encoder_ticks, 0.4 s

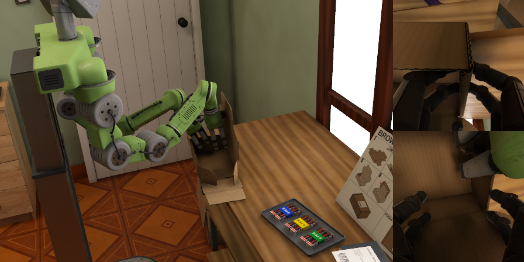R joints -28 3 57 56 50 -125 -7, 541 75 875, 20 22 -95, 14 96 25, 89, tips 19 -53 147, 18 53 147, -18 53 147, -18 -52 147. L joints -9 -34 63 85 34 -108 -54, 498 136 824, 42 -6 -91, 14 99 0, 6, tips 18 17 145, 18 -5 141, -18 -3 142, -18 17 145. Torso joints 643. Base. Camera 40 -1624 1842, 21 86 -46, 96 -28 -8
1731,2085,2701,2689,2613,628,1967,89,19,-53,147,18,53,147,-18,53,147,-18,-52,147,1946,1663,2769,3009,2434,819,1428,6,18,17,145,18,-5,141,-18,-3,142,-18,17,145,643,0,0,2048

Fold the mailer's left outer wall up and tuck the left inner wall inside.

1728,2090,2692,2688,2605,642,1959,90,19,-53,147,18,53,147,-18,53,146,-18,-53,147,1948,1663,2769,3010,2437,819,1427,0,18,9,142,17,4,137,-18,18,127,-19,1,139,643,0,0,2048
